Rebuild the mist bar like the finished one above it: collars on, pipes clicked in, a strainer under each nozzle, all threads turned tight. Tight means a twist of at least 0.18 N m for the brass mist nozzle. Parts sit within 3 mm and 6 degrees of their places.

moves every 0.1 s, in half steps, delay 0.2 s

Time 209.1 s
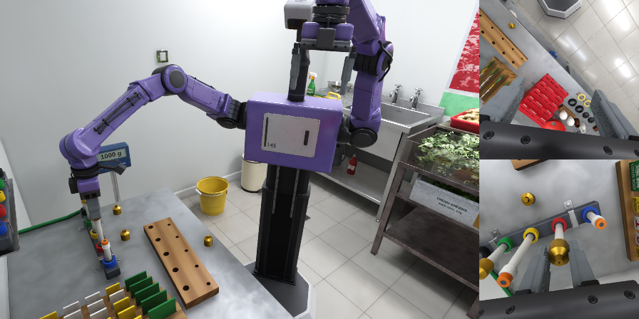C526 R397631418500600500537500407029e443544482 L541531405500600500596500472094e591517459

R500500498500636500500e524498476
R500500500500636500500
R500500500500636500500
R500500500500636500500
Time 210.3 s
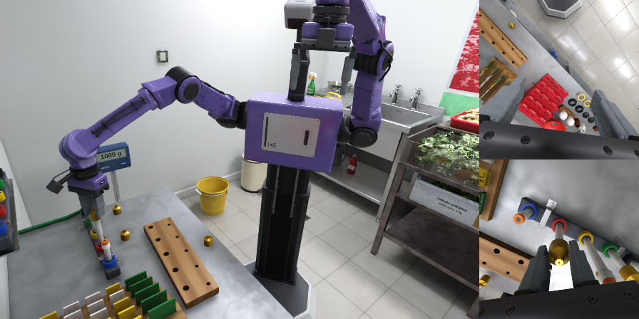C526 R397631418500600500404500528029e456545469 L541531405500600500596500472094e591517459

R500498500500500500510
hold
hold
hold
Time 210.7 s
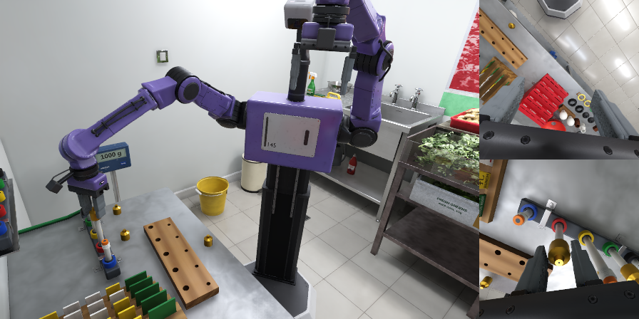C526 R397631418500600500404500528039e456545469 L541531405500600500596500472094e591517459

R500500500500492500500
R500500500500456500500
R502500500500412500500
R502500500500380500500
R502500500500366500500
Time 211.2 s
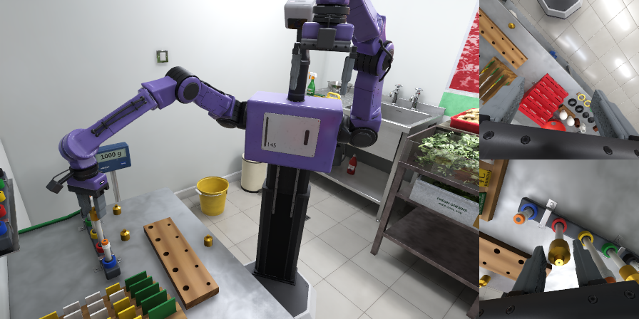C526 R397631418500600500402500522039e456545469 L542531405500600500596500472094e591517459

R502500502500364500500
R502500500500364500500
R502500500500366500500
R502500500500366500500
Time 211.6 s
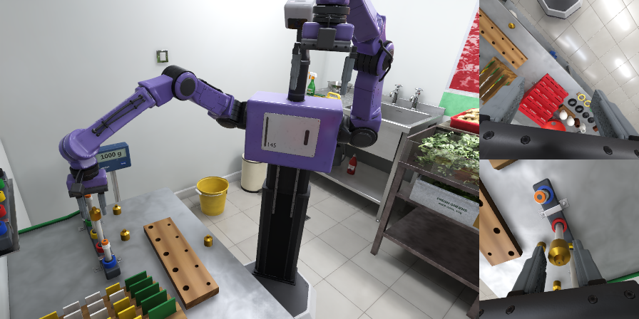C526 R397631418500600500414500450039e452544473 L542531405500600500596500472094e591517459

R500500502500364500500e467502531
R500500502500364500500
R500500502500364500500
R500500502500366500500
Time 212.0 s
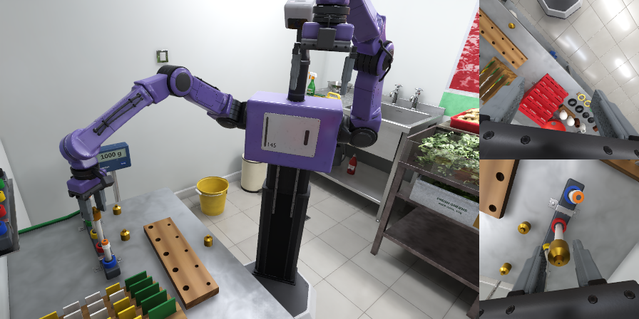C526 R397631418500600500477500403039e448543477 L542531405500600500596500472094e591517459

R500498500500366500500
R500500500500366500500
R500500500500364500500
R500500502502364500500e469522527
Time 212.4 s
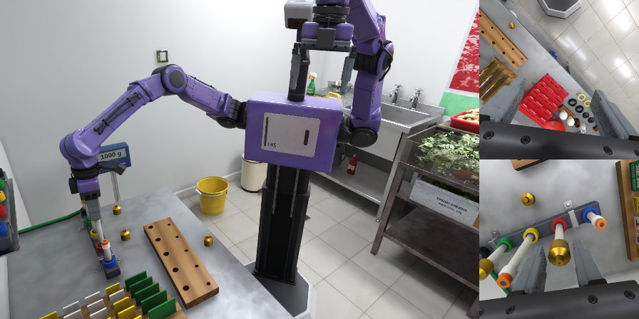C526 R397631418500600500554500416039e442545482 L541531405500600500596500472094e591517459

R500500502502364500500
R500500500500366500500
R500500500500366500500
R500500500500364500500
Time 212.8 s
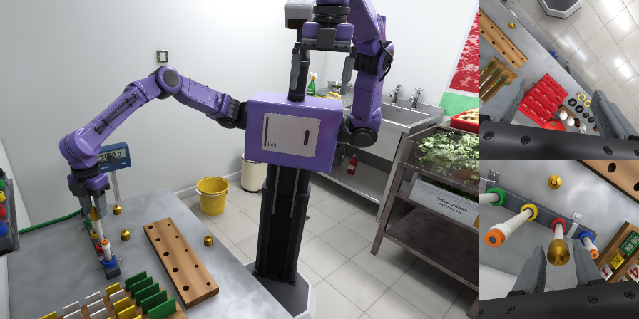C526 R397631418500600500598500482039e437548487 L542531405500600500596500472094e591517459

R500500500500364500500
R500500500500364500500
R500500500500366500500
R500500498500366500500e478528516
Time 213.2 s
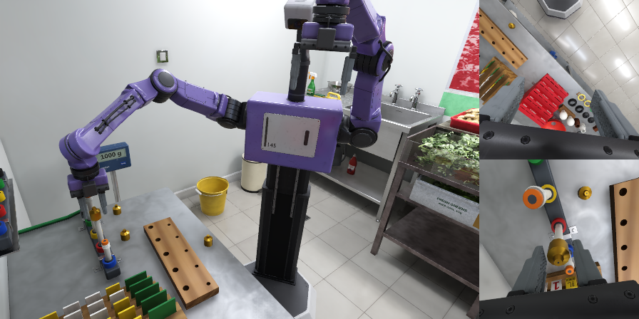C526 R397631418500600500581500559039e433551490 L542531405500600500596500472094e591517459

R500500498500364500500
R500500498500364500500
R500500500500364500500
R500498500500372500500
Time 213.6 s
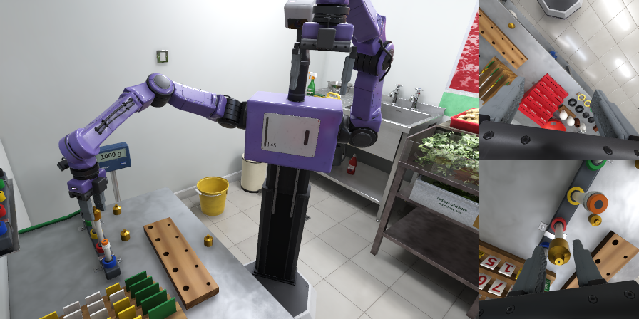C526 R397631418500600500513500599039e430556493 L542531405500600500596500472094e591517459

R500500500500410500500
R500500500500454500500
hold
hold
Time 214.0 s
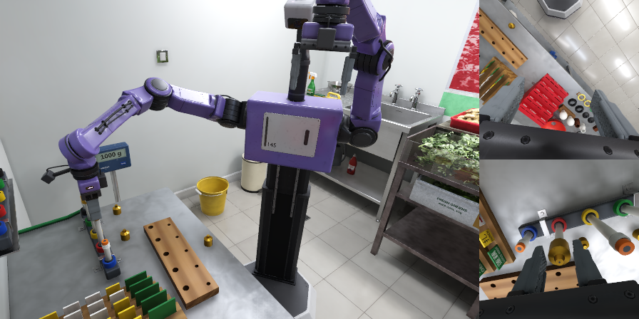C526 R397631418500600500442500582039e428559494 L542531405500600500596500472094e591517459

hold
R502498500500500500483
hold
hold
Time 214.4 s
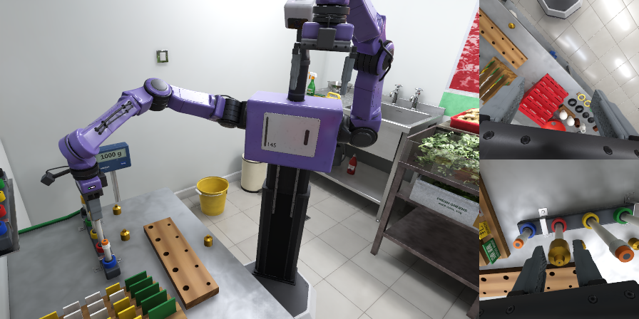C526 R397631418500600500438500578039e428559494 L542531405500600500596500472094e591517459

hold
R502498500500508500500
R500500500500546500490
R500500500500588500500e506492496
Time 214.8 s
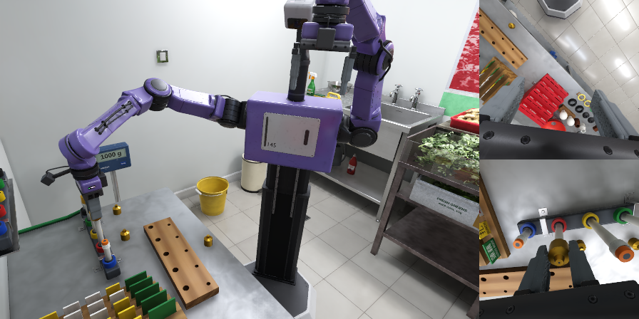C526 R397631418500600500438500578029e428559494 L541531405500600500596500472094e591517459

R500500500500620500500
R502500500500632500500
R502500500500634500500
R502500502500636500500
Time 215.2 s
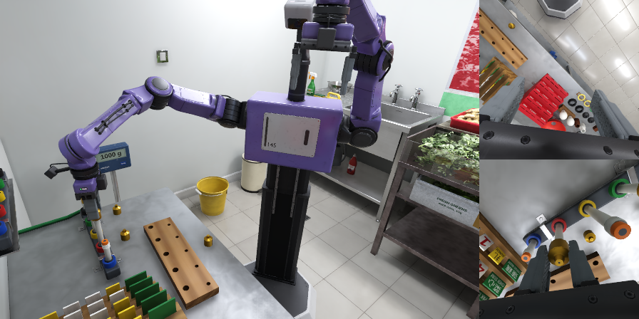C526 R397631418500600500484500599029e428558494 L542531405500600500596500472094e591517459

R502500502500634500500
R502500500500634500500
R502500500500634500500e518480486
R502500500500636500500
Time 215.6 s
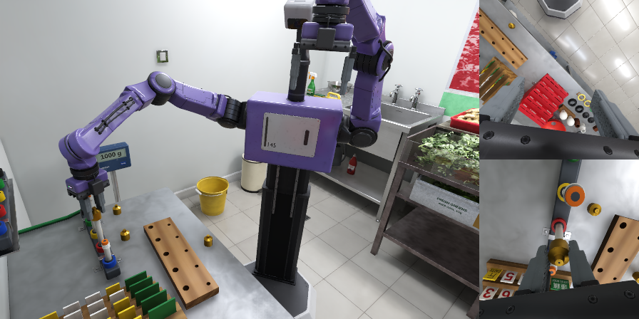C526 R397631418500600500560500580029e431554491 L541531405500600500596500472094e591517459

R502500500500636500500
R502500500500636500500
R502500500500634500500
R502500500500634500500
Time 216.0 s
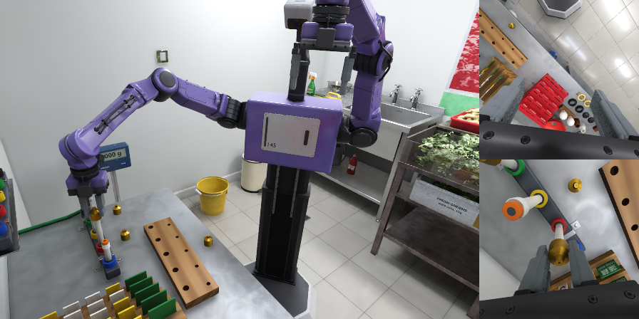C526 R397631418500600500599500512029e435550488 L541531405500600500596500472094e591517459

R502498500500634500500e526484477
R502498500500636500500
R502498500500636500500
R502498500500634500500
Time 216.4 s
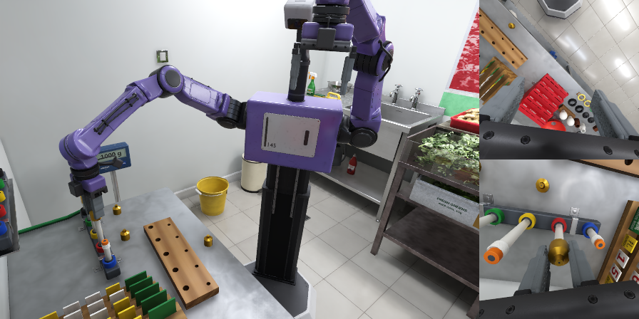C526 R397631418500600500578500437029e440546484 L541531405500600500596500472094e591517459

R502498498500634500500
R502498498500634500500
R500498498500634500500
R500498498500634500500e524498476
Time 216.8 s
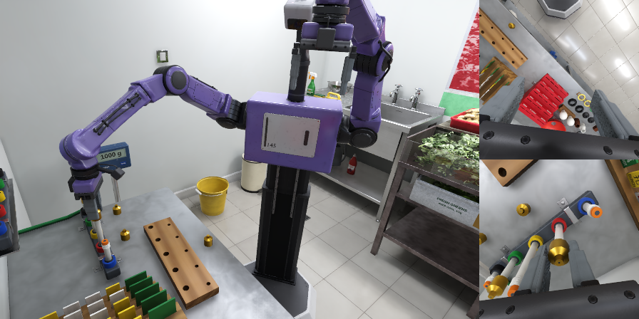C526 R397631418500600500508500400029e445544480 L541531405500600500596500472094e591517459

R500498498500636500500
R500498500500636500500
R500498500500636500500
R500498500502634500500
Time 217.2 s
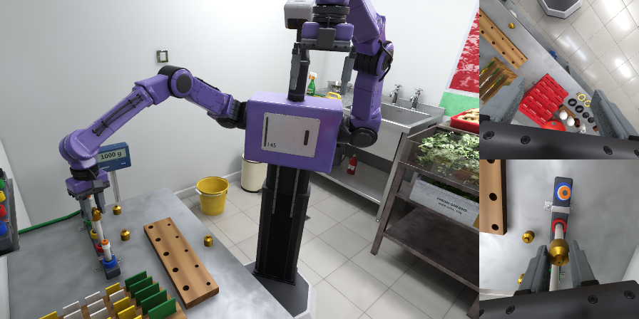C526 R397631418500600500433500426029e449544475 L541531405500600500596500472094e591517459

R500498500502634500500
R500498500502626500500
R500498500500590500500
hold
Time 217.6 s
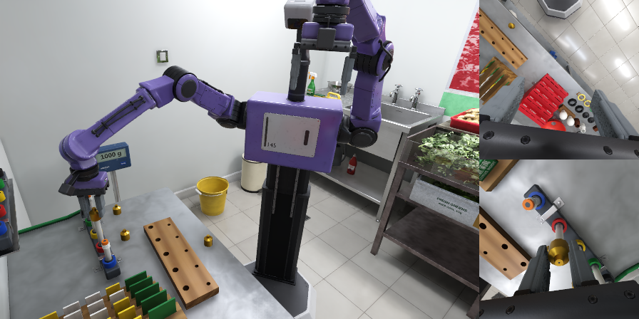C526 R397631418500600500400500496029e454544471 L541531405500600500596500472094e591517459

R500498500500514500500
hold
hold
R500498500500500500510
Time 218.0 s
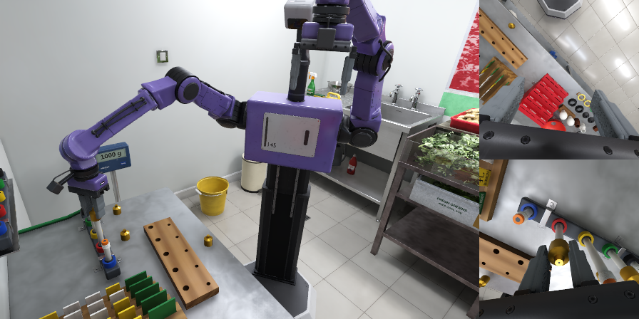C526 R397632418500600500403500526029e456545469 L541531405500600500596500472094e591517459

hold
hold
hold
R500500500500494500500
R502500500500456500500
